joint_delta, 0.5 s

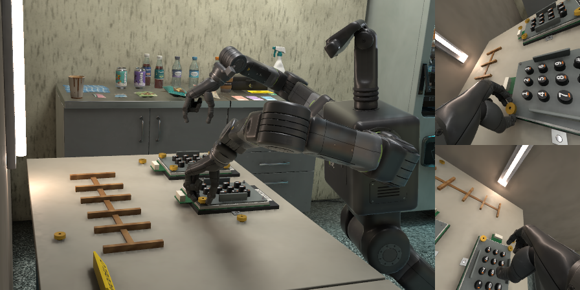R joints 138 79 -106 115 -94 79 -144, 454 -368 187, 0 0 -100, 100 0 0, 35, tips 15 12 125, 15 81 125, 6 44 74, -10 40 66, -22 40 59. L joints 117 25 -111 114 68 -49 62, 457 -22 43, 0 0 -100, -77 64 0, 25, tips 15 -27 124, 24 -67 125, 6 -67 125, -10 -40 66, -21 -39 59. Torso joints 207. Base. Camera 598 1423 568, -12 -96 -25, -99 10 6

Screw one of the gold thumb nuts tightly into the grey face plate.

R500499500500500500501500t500500500m500500500r500500499l500500500 L499494503501497496508499t500499500i500500500m500500500r500500500l500500500 B500500500
